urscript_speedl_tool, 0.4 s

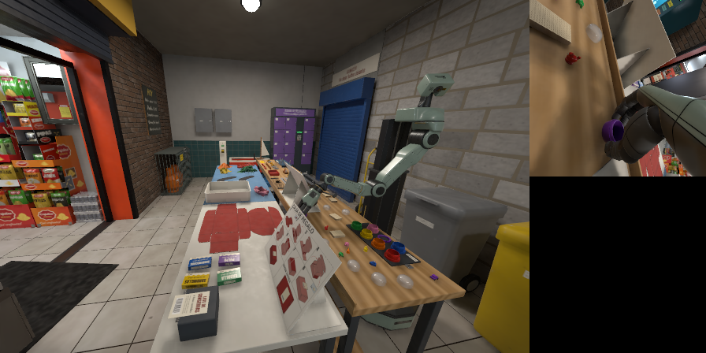R 259 537 1008, -31 91 26, -64 0 -77, 42, tips 20 24 149, 31 86 150, 8 86 150, -13 49 74. Base. Camera 565, 1 28 96, 100 -2 0

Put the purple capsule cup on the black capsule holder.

speedl(in_tool([-0.001, 0.001, -0.021, 0.00, 0.00, 0.00]), a=5)
rq_move(194)
set_thumb([0.000, 0.000, 0.000])
set_index([0.000, 0.000, 0.000])
set_middle([0.000, 0.000, 0.000])
set_ring([0.000, 0.003, -0.007])
set_base([0.000, 0.000, 0.000])
